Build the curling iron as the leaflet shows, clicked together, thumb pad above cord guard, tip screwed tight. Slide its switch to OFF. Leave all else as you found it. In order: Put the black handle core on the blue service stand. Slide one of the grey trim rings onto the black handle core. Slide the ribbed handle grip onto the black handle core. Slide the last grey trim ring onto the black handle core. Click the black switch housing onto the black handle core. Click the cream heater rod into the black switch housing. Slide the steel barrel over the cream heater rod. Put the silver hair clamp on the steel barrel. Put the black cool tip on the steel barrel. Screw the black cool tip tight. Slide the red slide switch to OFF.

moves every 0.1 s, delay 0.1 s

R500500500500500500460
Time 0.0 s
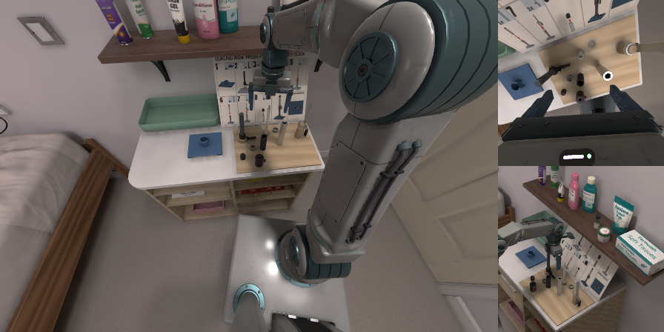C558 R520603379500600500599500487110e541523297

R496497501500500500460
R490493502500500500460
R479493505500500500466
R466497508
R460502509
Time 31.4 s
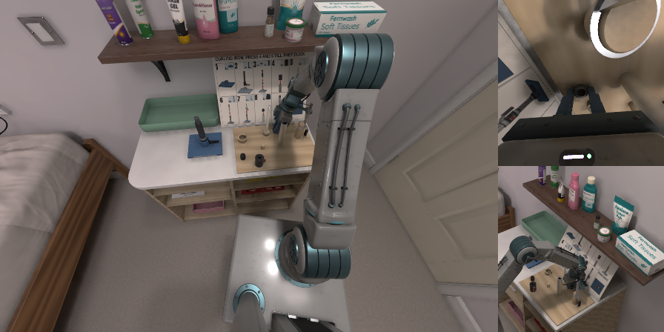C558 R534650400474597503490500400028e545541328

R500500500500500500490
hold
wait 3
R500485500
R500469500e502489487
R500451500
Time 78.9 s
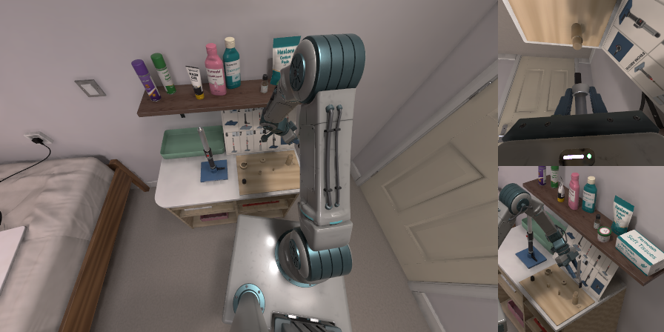C557 R558653390563575521468500595032e534540326

R451467494
R442473494
R438478493
R436481493
R436482493
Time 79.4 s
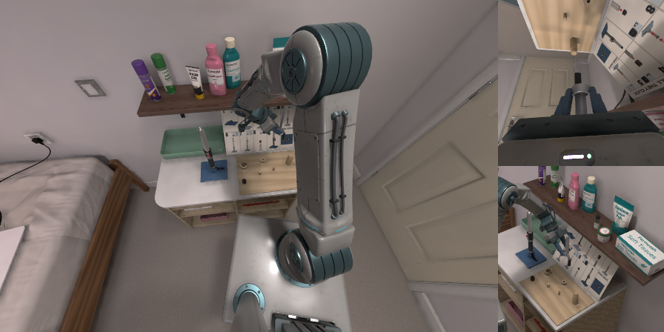C558 R532636387563575521468500595032e527534317

R436481493500499500500
R436481493
R436481492
R436481493
R436481493
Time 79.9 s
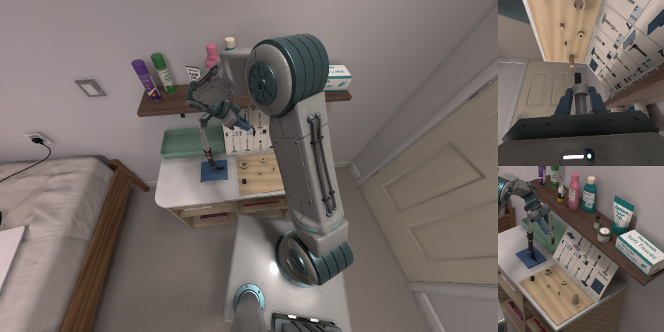C558 R497626384563575522467500595032e515538317

R437482493
R442484493
R448486494
R457490495
R466496496
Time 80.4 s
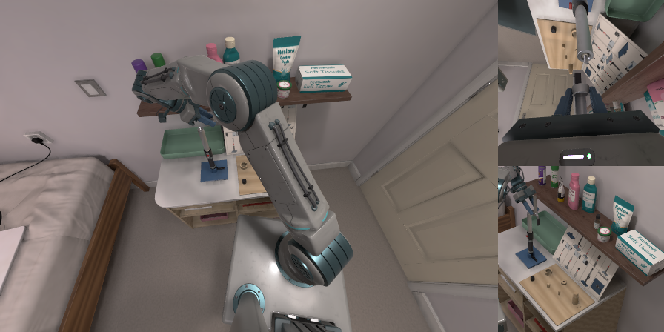C558 R465616380563575522467500594032e498548320

R478504498
R488509499
R496508500
hold
hold
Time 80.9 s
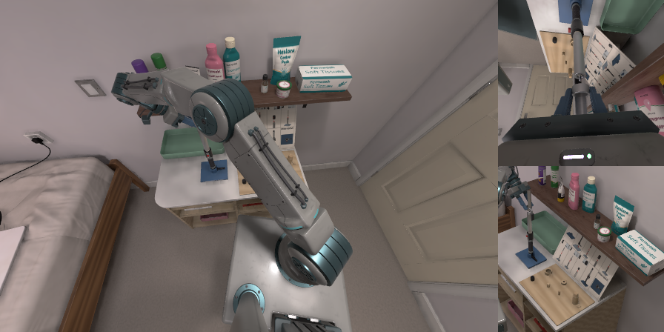C558 R454618379563574522467500594032e490556320

hold
R501504500
R501508500500499500500
R501509500
R501508500
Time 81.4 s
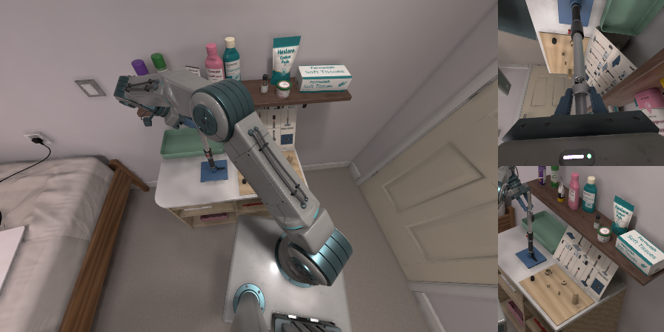C558 R454620379563574522466500594032e490556321

R501508500
R500508500
R500508500
R500509500
R500512500
